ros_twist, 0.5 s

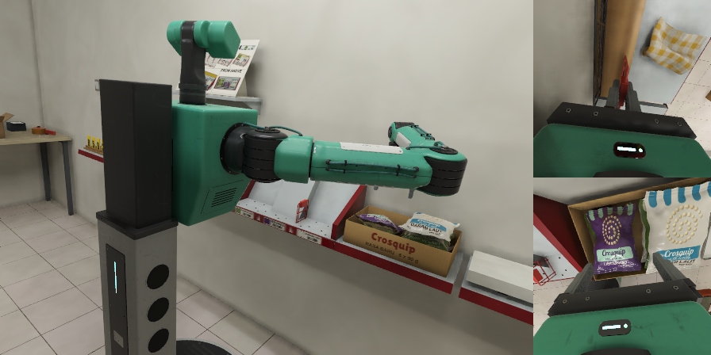R 612 -426 182, 9 0 -100, 0 -100 0, 110. L 678 688 80, 0 -1 -100, -100 0 0, 11. Base. Camera -554 -712 496, 78 57 -26, 60 -79 8

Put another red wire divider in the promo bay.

right_twist: {linear: {x: -0.001, y: 0.000, z: 0.001}, angular: {x: 0.00, y: 0.00, z: 0.00}}
right_gripper: {position: 0.110}
left_twist: {linear: {x: -0.070, y: -0.140, z: 0.064}, angular: {x: 0.00, y: 0.02, z: 0.37}}
left_gripper: {position: 0.000}
cmd_vel: {linear: {x: 0.000, y: 0.000}, angular: {z: 0.000}}
